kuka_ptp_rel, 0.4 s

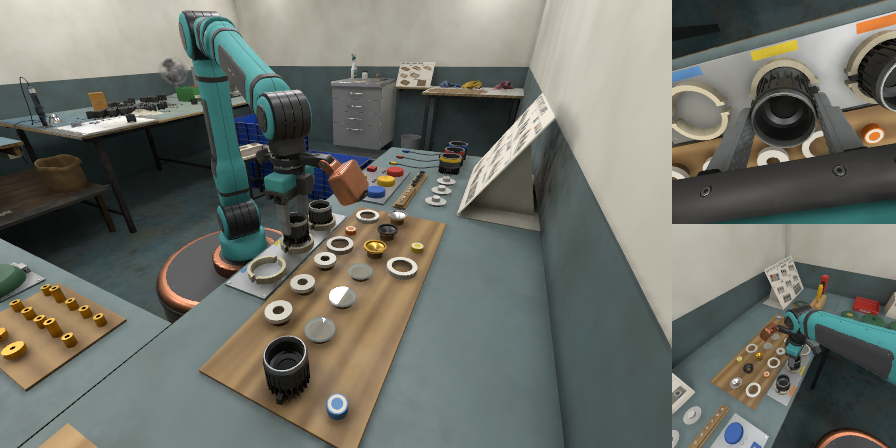R joints 50 -4 114 0 70 -30, 407 -409 61, 0 1 -100, 34 94 1, 56. Camera 586 -986 391, -13 86 -49, 99 14 -2

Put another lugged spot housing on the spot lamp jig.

PTP_REL {A1 0.07, A2 0.05, A3 0.25, A4 0.00, A5 -0.30, A6 -0.07}
GRIP(48.5)
